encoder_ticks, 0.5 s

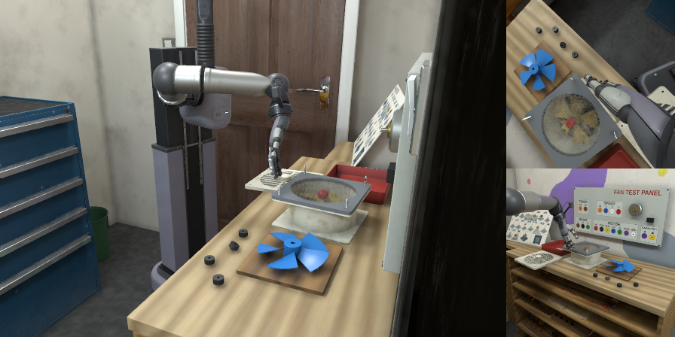R joints 111 42 71 90 79 79 31, 619 -190 163, 86 2 -52, -46 -41 -79, 28, tips 58 74 73, 27 111 91, 5 119 96, -18 112 92. Torso joints 696. Base. Camera 1207 -969 463, -65 69 -33, 73 69 0
3315,2530,2852,3076,2943,2942,2400,28,58,74,73,27,111,91,5,119,96,-18,112,92,696,0,0,2048

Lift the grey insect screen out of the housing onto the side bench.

3253,2350,2842,2780,3052,3056,2252,29,58,74,73,27,111,90,5,119,96,-18,112,91,696,0,0,2048
